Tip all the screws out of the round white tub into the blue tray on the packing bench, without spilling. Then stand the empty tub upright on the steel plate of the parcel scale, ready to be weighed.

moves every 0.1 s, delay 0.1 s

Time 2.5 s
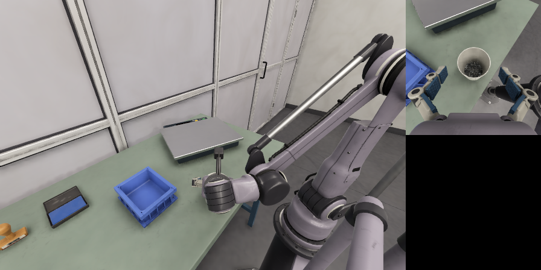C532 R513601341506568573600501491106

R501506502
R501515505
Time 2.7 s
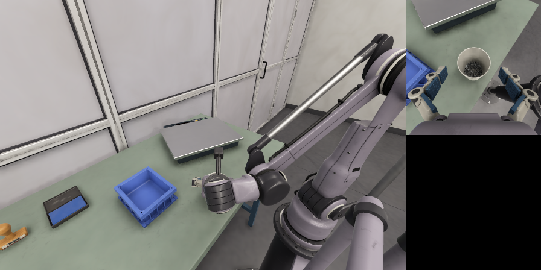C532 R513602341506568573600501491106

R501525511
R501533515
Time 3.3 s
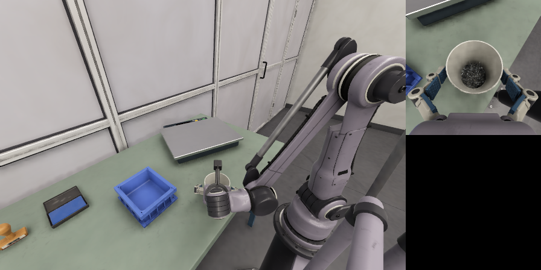C532 R514620350506568573600501491106

R501511505499501500460
R500505502500501500460
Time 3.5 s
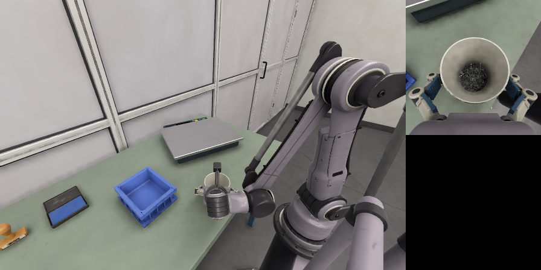C532 R514624352507568573600500491100

R500502501500500500460
R500502500499500500490
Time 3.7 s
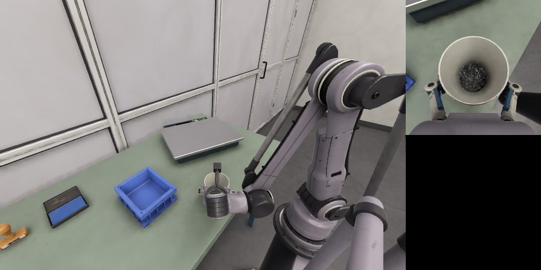C532 R514624352507568573600500490081

R500502500499500500490
R500502500499500500490
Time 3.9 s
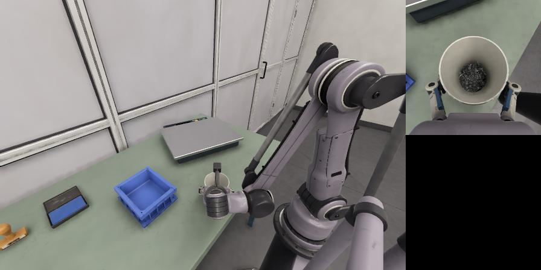C532 R514624352507568573600500490081

R500502500500500500490
hold
hold
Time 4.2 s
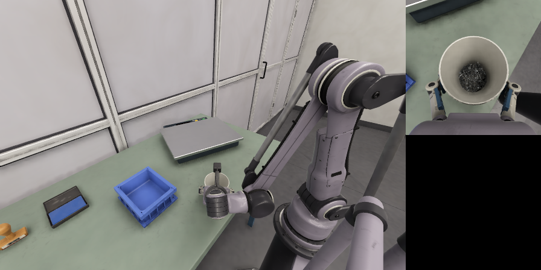C532 R514624352507568573600500490081

R500496500500499500500
R499488500500497500500
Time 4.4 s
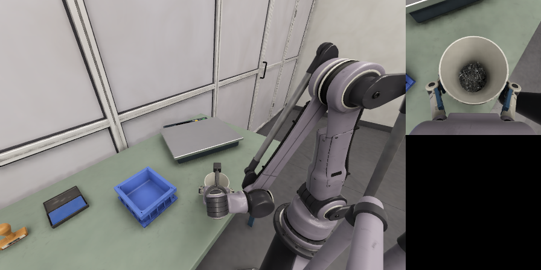C532 R514624352507568573600500491081

R495474499500495500500
R490462497500494500500
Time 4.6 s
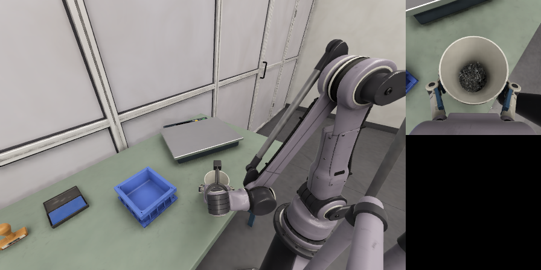C532 R514620352505568573600500493081

R482457496500493500500
R473458495500491501500
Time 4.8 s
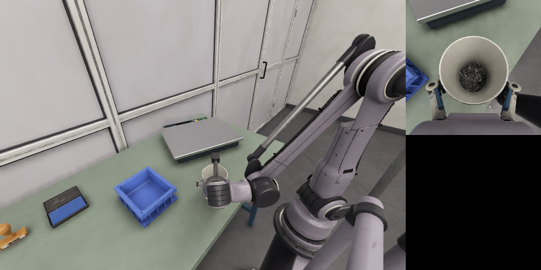C532 R511612351502569573600500498081

R464462492499491503500
R458468490497491506500
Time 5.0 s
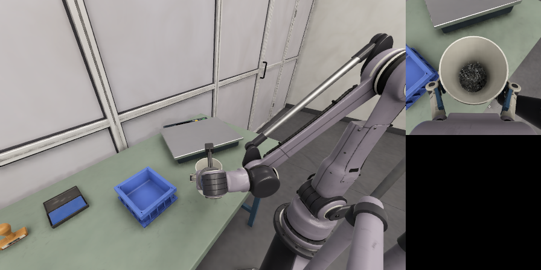C532 R504603350496569572600501505081

R454476490495491508500
R452482489494491509500
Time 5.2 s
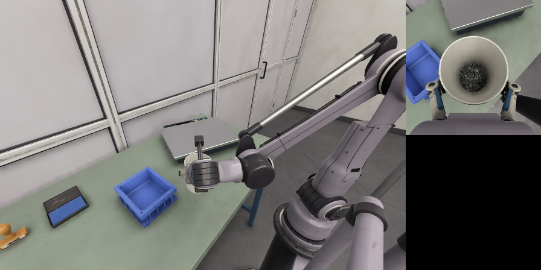C532 R495596347488571569599506511081

R449487488493491509500
R448492488492491510500
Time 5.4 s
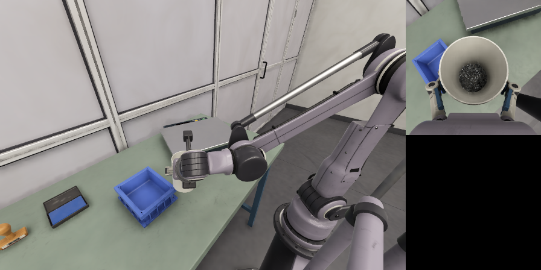C532 R484593345479573565598513517081

R448497488490491510500
R449500487489491511500
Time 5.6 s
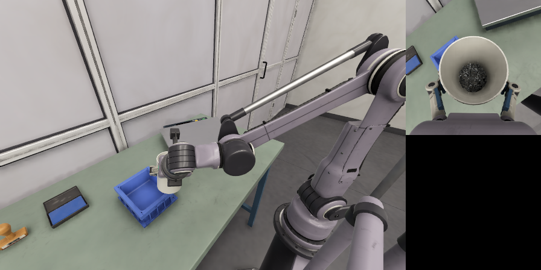C532 R473592342470576558595521522081

R451504488489491511500
R455507489488492511500
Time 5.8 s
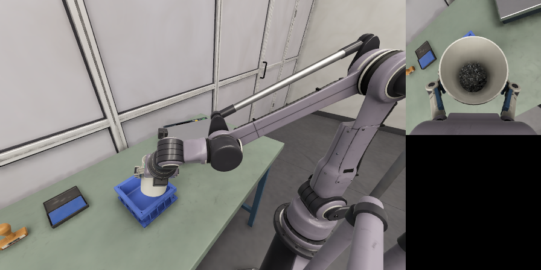C532 R462592339460578549592531526081

R461509490487492510500
R465511491487492510500
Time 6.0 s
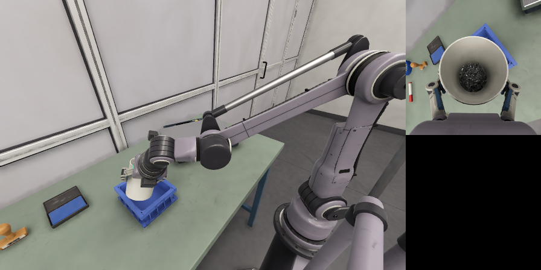C532 R452594337452578539587540528081

R470512492486492510500
R474512493486493509500
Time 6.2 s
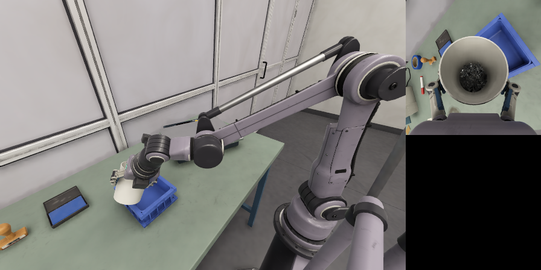C532 R445596335444578528582549529081

R479511494487493508500
R483510495488494507500
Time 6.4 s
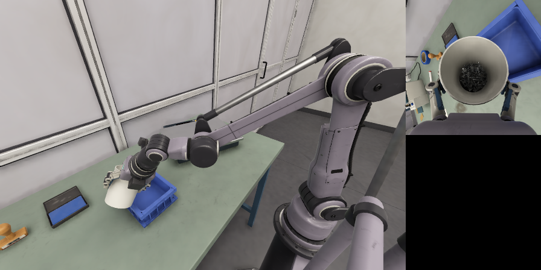C532 R440599333438577517577557527081

R489507497491496505500
R493503498495498503500
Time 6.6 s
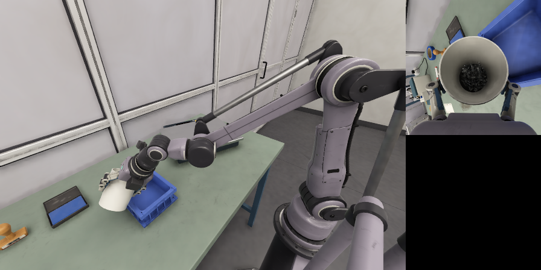C532 R436601332434574508573563526081

R497501499498499502500
hold
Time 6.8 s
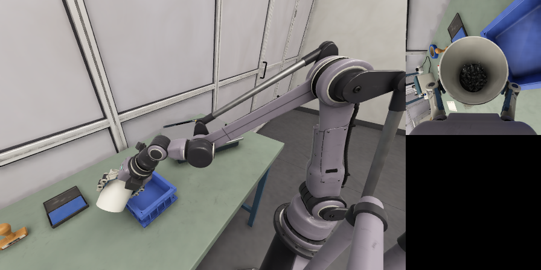C532 R435601332432573505572565525081

hold
hold
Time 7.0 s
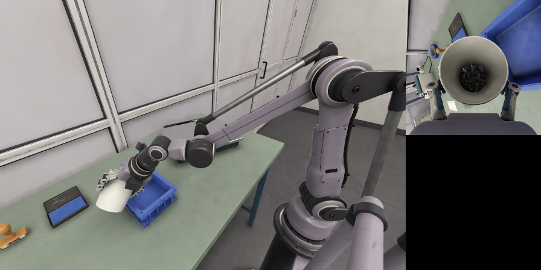C532 R435601332432573504572565525081

hold
hold
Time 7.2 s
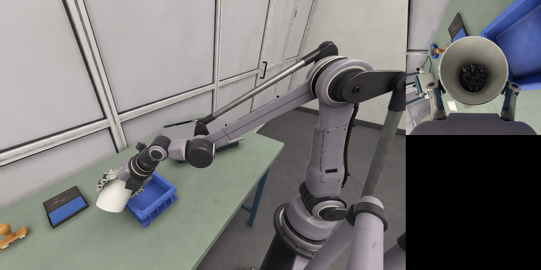C532 R435601332432573504572565525081

R500500500499500500500
R500500500498500500500
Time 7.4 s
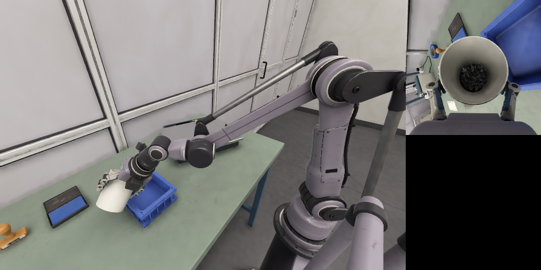C532 R435601332432573504572565525081

R500501500497500501500
R500502500493501503500
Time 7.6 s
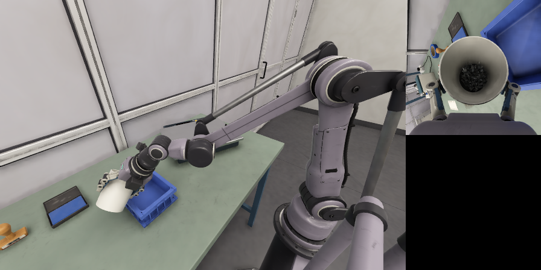C532 R435601332432573503572566523081

R500503500488502505500
R501503501485503507500
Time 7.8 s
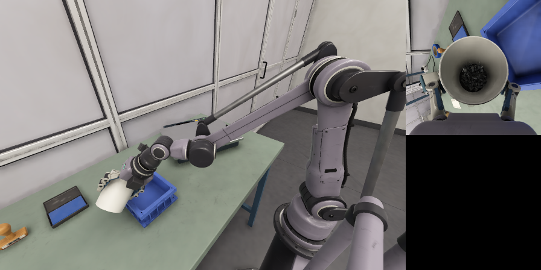C532 R435602332430571499570569518081

R501502502484503507500
R501502503483503507500
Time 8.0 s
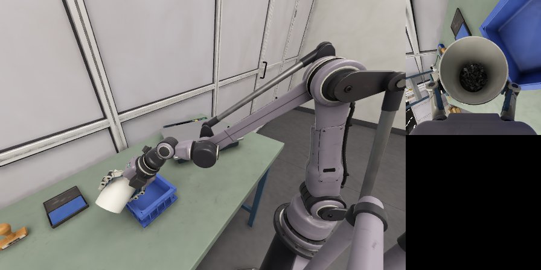C532 R435603332426567492566574508081

R501502504483503508500
R501501504483503508500
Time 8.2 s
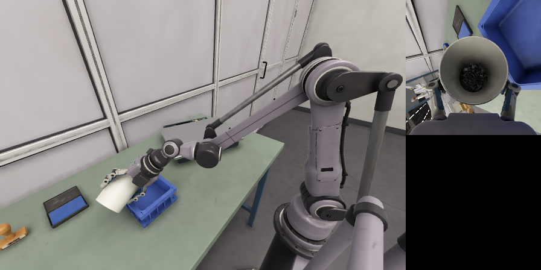C532 R435603333422561486562578496081

R502501505483503507500
R502500506482503507500
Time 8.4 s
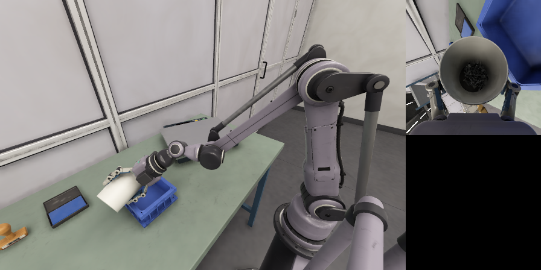C532 R436603333418554480557581485081

R502500506482503507500
R502499506484503507500
